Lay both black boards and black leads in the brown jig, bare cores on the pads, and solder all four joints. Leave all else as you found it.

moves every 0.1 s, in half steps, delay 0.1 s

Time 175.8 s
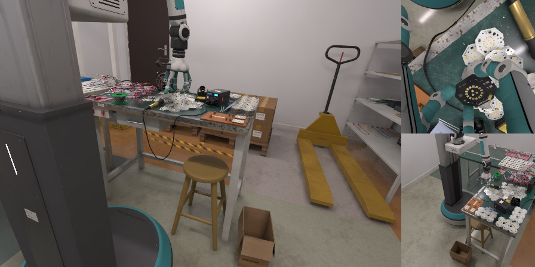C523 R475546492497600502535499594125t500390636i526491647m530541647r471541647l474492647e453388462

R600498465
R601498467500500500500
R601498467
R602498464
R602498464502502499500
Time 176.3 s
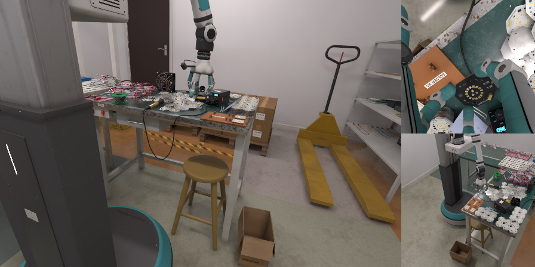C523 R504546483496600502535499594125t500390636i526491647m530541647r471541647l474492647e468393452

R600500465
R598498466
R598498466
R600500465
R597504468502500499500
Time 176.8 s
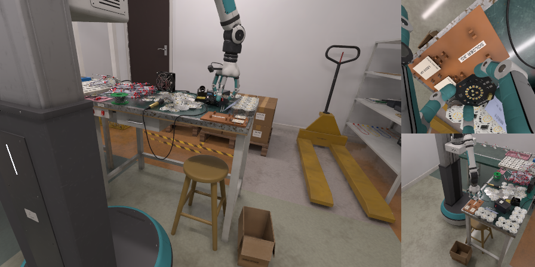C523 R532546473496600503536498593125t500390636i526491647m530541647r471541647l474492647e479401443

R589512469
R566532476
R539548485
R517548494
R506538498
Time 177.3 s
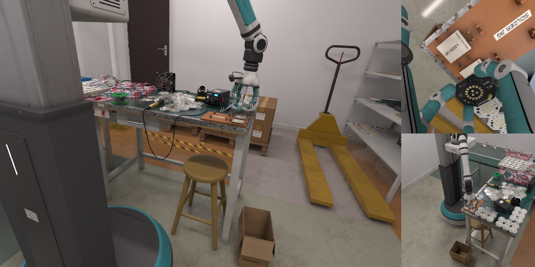C523 R551555468495600504535498593125t500390636i526491647m530541647r471541647l474492647e488417437

R499520498
R497504499
hold
hold
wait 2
R496496500
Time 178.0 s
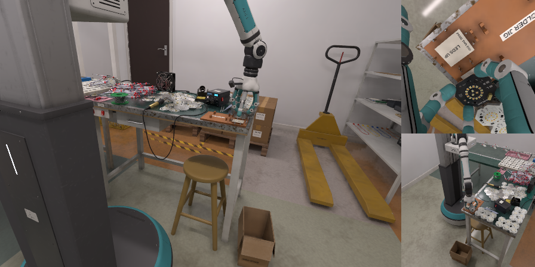C523 R551559468496600504536498593125t500390636i526491647m530541647r471541647l474492647e490421437

R494496500
hold
hold
hold
R497512503
R496526508501502502500
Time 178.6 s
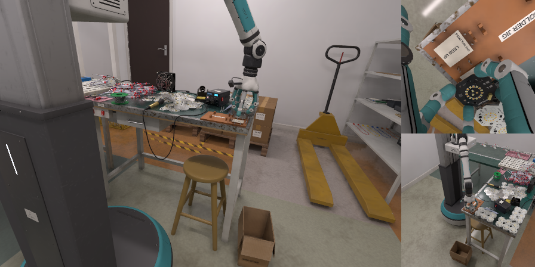C523 R551559468496600504536498593125t500390636i526491647m530541647r471541647l474492647e489421437

R495528508
R496522506502500499500
R496516501
R497510499
R497506499
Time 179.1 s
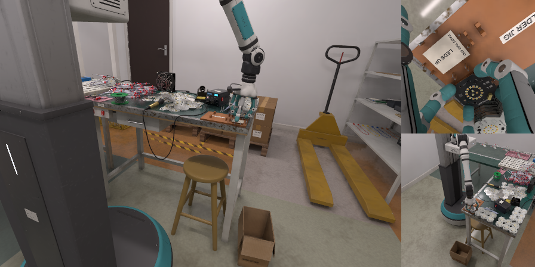C523 R550565469495600505536497593125t500390636i526491647m530541647r471541647l474492647e490427438

R499504498
hold
R500500496
R500500496i499500500
R500500496
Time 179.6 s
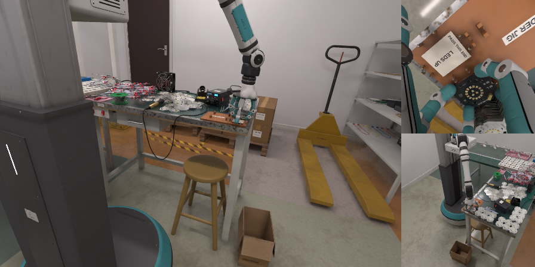C523 R550567469495600505536497593125t500390636i526492647m530541647r471541647l474492647e490429438

R500500496498500501500
R499500496496500500500i498499499r501499500l502501499
R497502499496500500500i497499499r502498500
R498500501496500501500i498500499
hold
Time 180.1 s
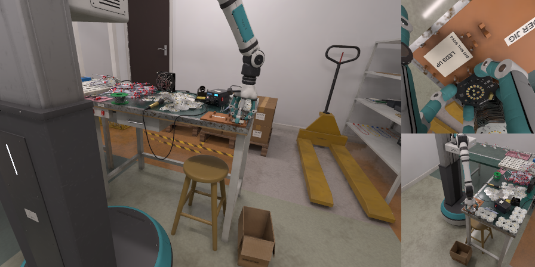C523 R550567469495600503536499593125t500390636i526491647m531541647r471541647l475493646e490430439

Ri500501500m499499500r502499500l502501499
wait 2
Ri501500500m500502500r498502501l499500500
Rm499502500
hold
Ri501499500m500501500r498501500l499499500
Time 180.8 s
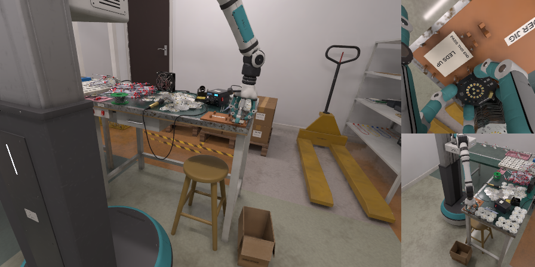C523 R550567469494600502536500593125t500390636i526492646m530542647r472541648l476493646e490430439

hold
Ri501500500m501500500l499499500
Ri501500500l499500500
Ri501500500l499500500
Rr500501500l499500500
Ri501500500r500502500l499500500
Rl499500500
Ri501500500l499500500
R497494499t500503502i505498500m501500499r499504499l494498500
R497470499r497505499
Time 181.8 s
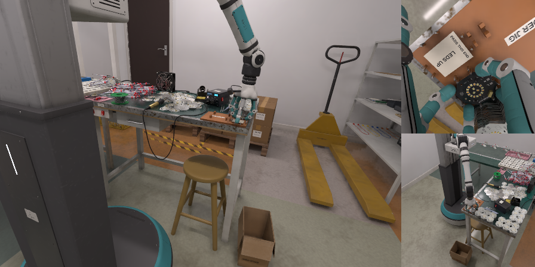C523 R550567469494600502536500593126t500390636i528491647m531542647r471542648l474492646e490430439

R498442501r498503499
R492422501r499499500l497499501
R482416503
R455426512498500501500r500498500
R429446522l500499500
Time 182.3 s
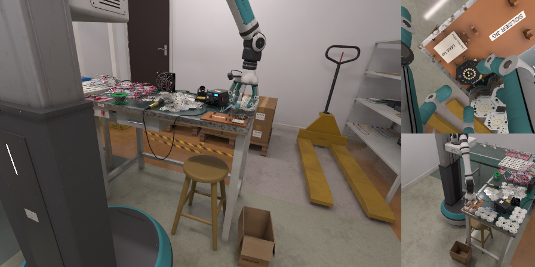C523 R548550470495600502536500593126t500392638i533489647m531542646r469544647l467490647e488416438

R410470529l500499500
R399488531
R395498533500500500500
R397498532
R397498532
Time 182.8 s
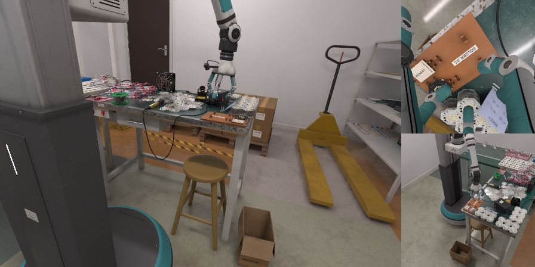C523 R522545478495600501536501593126t500392638i533489647m531542646r469543647l468489647e477399445

R397498532500498500500
R397498532
R396498530500500500500
R396498530
R397498532500500500500
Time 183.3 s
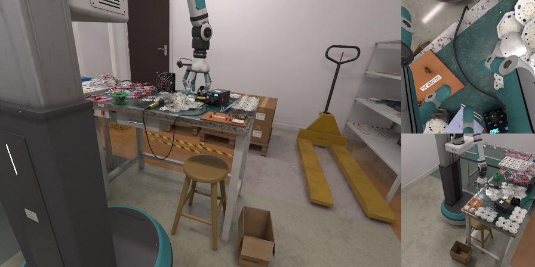C523 R493545487496600501536501593126t500392638i533489647m531542646r469543647l467489647e465391454

R397498532
R397498532
R399500531498500501500
R399500531
R399498531
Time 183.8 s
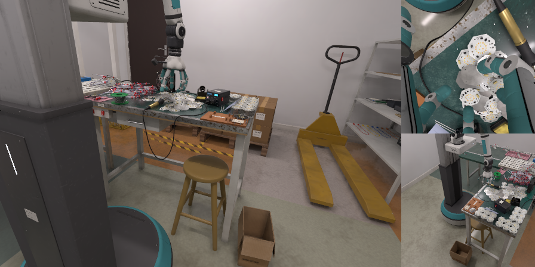C523 R465545496497600499536502593126t500392638i533489647m531542646r469543647l467489647e449388464

R399498531
R399498531
R399498531500498500500
R399498531
R399498531
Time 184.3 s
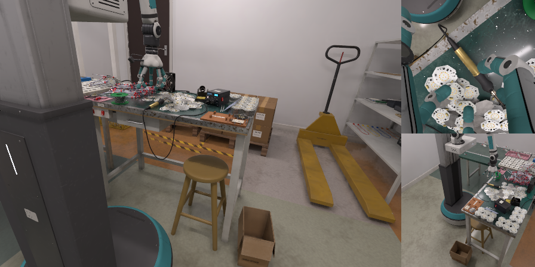C523 R437545505498600499535502594126t500392638i533489647m531542646r469543647l467489647e431386471

R399498531
R399498531500500500500
R399498531
R399498531
R400498530
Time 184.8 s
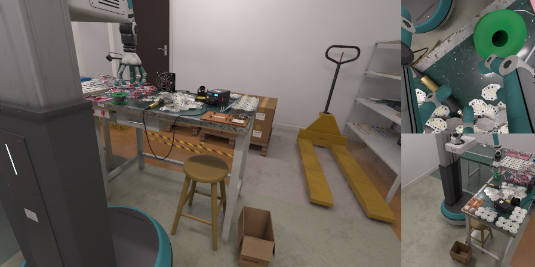C523 R408545514498600499535502594126t500392638i533489647m531542646r469543647l467489647e411388475

R400498530
R400498530500498500500
R399498531
R399498531
R400498530
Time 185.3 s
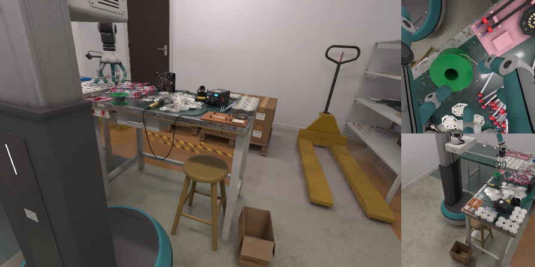C523 R379545523499600498534502594126t500392638i533489647m531542646r469543647l467489647e393392476

R400498530
R400500530500500500500
R406508528
R416520527
R440538518
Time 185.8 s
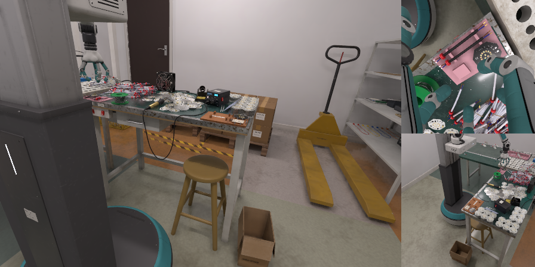C523 R352547532500600498534502594126t500392638i533489647m531542646r469543647l467489647e378401477

R465550509
R486548503
R496538500
R499520498
hold
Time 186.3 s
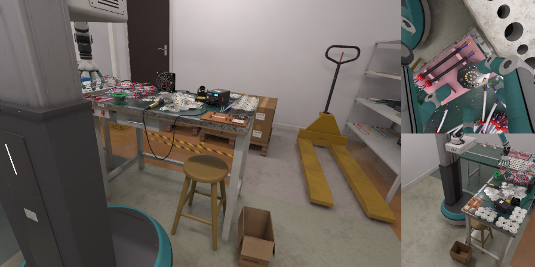C523 R345559534500600498534502594126t500392638i533489647m531542646r469543647l467489647e373414479

hold
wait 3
R503498497
R505498496
hold
hold
